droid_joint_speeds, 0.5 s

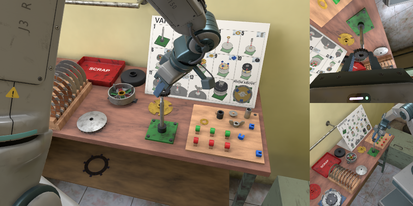R joints -23 32 -33 113 59 56 50, 534 83 171, 6 47 -88, -99 12 0, 40. Torso joints 500. Camera 72 -212 578, 63 44 -64, 56 -83 -2

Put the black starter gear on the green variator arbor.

[0.00, 0.00, 0.01, 0.03, 0.02, -0.03, -0.02, 0.72, 0.000]
